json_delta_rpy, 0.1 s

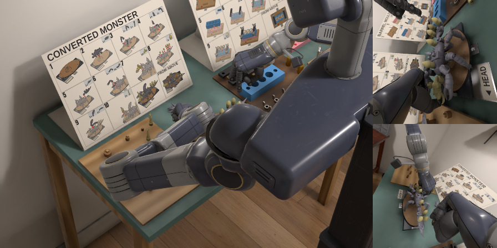R 445 -197 115, 8 22 -97, 49 84 23, 0, tips 21 44 80, 18 48 125, 7 44 75, -10 40 67, -22 38 60. L 492 -11 18, 34 25 -91, -60 80 0, 11, tips 15 -28 124, 15 -64 125, 6 -43 74, -10 -40 66, -21 -39 60. Base. Camera -402 787 1345, 50 -46 -73, -66 -75 1

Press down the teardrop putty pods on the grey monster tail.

{"right": {"position": {"x": 1.8, "y": 2.7, "z": -4.1}, "rotation": {"roll": 1.3, "pitch": -0.4, "yaw": 0.1}, "index": {"index_x": 0.5, "index_y": -1.2, "index_z": -0.2}}, "left": {"position": {"x": -0.2, "y": -0.1, "z": -0.5}}}
